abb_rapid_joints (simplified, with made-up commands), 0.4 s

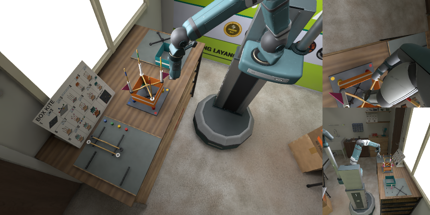R joints 51 23 96 50 -83, 361 -423 323, -42 -43 -80, 75 34 -57, 14, tips 15 26 125, 15 68 126, 6 44 74. Torso joints 698. Base. Camera 939 -212 1076, -43 -21 -88, -38 92 -3
MoveAbsJ [51.1,23.1,96.1,50.3,-82.7], v10, fine, tool0;
g_MoveTo 14.4;
Set_thumb [15.2,26.1,124.6];
Set_index [15.2,67.5,125.7];
Set_middle [6.4,43.6,74.2];
Set_torso [697.7];
Set_base [0.0,0.0,0.0];

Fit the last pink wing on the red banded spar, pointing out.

MoveAbsJ [47.3,29.9,96.7,58.9,-97.3], v200, fine, tool0;
g_MoveTo 13.7;
Set_thumb [15.2,26.2,124.6];
Set_index [15.0,67.2,125.7];
Set_middle [6.3,43.8,74.3];
Set_base [0.2,0.0,0.0];
